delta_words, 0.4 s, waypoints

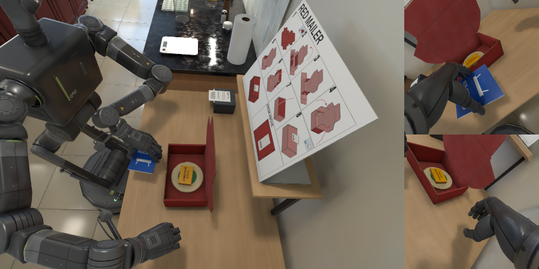R -72 705 92, 4 100 3, 86 -5 51, 35, tips 15 22 125, 21 72 125, 4 71 125, -12 72 122, -28 74 109. L -176 750 391, 6 100 -8, -98 7 18, 96, tips 16 10 124, 21 -101 126, 4 -101 125, -13 -101 122, -28 -97 106. Base. Camera 1647, 6 82 56, 100 -7 0

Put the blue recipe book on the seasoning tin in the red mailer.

R down 1 close 1t500500500i500500500m499500500r500500500l500500500 L right 100 up 28 near 30 ccw 4 close 15t499482503i500507502m500509500r501503500l500500499 B500500500
